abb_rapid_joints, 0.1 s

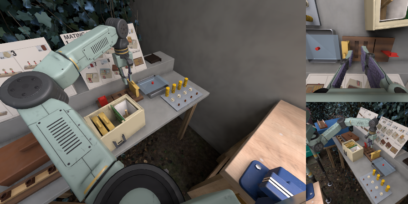R joints -42 109 82 83 72 100 115, 778 -18 181, -1 0 -100, -37 93 1, 22. Torso joints 618. Base. Camera 233 -21 548, 66 -18 -73, -26 -96 0
MoveAbsJ [-41.8,108.6,82.3,82.6,71.8,100.2,114.8], vmax, fine, tool0;
g_MoveTo 21.6;
Set_torso [618.5];
Set_base [0.0,0.0,0.0];

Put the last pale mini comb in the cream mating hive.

MoveAbsJ [-33.9,107.5,85.0,72.3,74.5,99.5,119.0], vmax, fine, tool0;
Set_base [-0.1,0.0,0.0];
